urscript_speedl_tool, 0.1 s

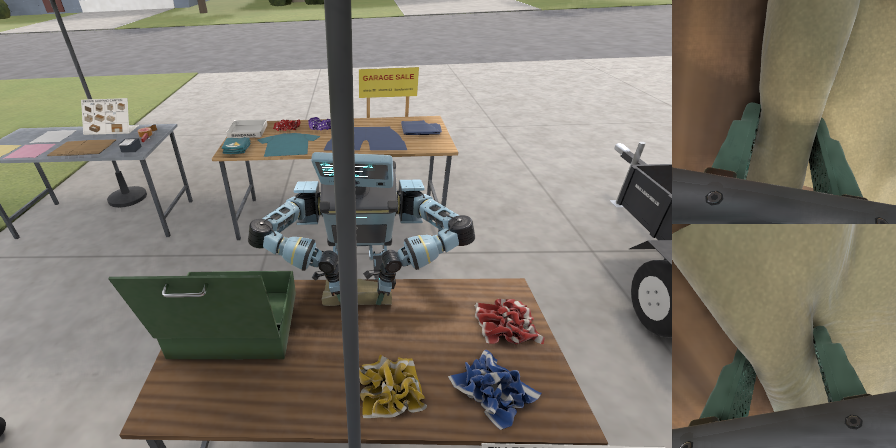R -27 1244 1274, 24 97 0, 4 -1 100, 44. L 125 1246 1268, -23 97 1, 6 1 100, 37. Base. Camera 1265, -3 56 83, 100 5 0

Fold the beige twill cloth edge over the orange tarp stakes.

speedl(in_tool([0.002, 0.006, -0.002, 0.03, -0.07, 0.00]), a=5) # right
rq_move(177) # right
speedl(in_tool([0.000, 0.005, 0.004, -0.09, 0.04, 0.04]), a=5) # left
rq_move(193) # left
set_base([0.000, 0.000, 0.00])
